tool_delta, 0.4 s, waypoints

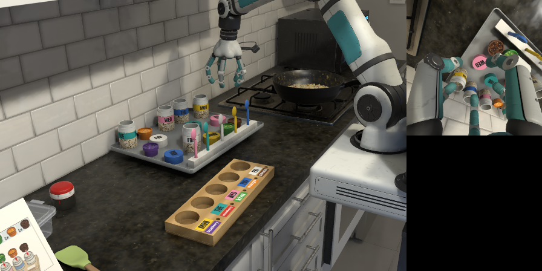R 64 431 1543, -8 100 3, -80 -5 -59, 78, tips 0 -47 147, 44 -15 147, 28 38 147, -28 38 147, -44 -15 147. Base. Camera 616, -2 38 92, 100 4 0

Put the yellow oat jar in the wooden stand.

R392533554496501500499t500501500i499500500m499499500r501499500l501500500 B500500500
